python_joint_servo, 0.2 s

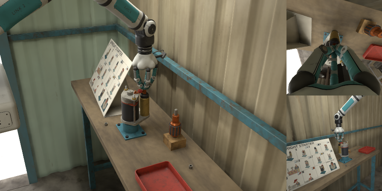R joints -17 56 71 0 52 154, 692 199 212, 0 0 -100, -73 -68 0, 1, tips 0 -7 146, 9 -1 148, 5 7 147, -6 7 148, -10 -2 149. Torso joints 899. Camera 133 -825 757, 42 78 -45, 88 -47 0
arm.servo_j([-0.302, 0.984, 1.239, 0.006, 0.914, 2.693])
arm.gripper.move(0.001)
arm.move_thumb(0.000, -0.007, 0.146)
arm.move_index(0.009, -0.001, 0.148)
arm.move_middle(0.005, 0.007, 0.147)
arm.move_ring(-0.006, 0.007, 0.148)
arm.move_little(-0.010, -0.002, 0.149)
torso.move(0.899)

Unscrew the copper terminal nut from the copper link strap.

arm.servo_j([-0.302, 0.994, 1.239, 0.006, 0.907, 2.239])
arm.gripper.move(0.000)
arm.move_thumb(0.000, -0.001, 0.143)
arm.move_index(-0.002, 0.001, 0.141)
arm.move_middle(0.000, 0.001, 0.141)
arm.move_ring(-0.001, 0.001, 0.143)
arm.move_little(0.000, 0.000, 0.141)
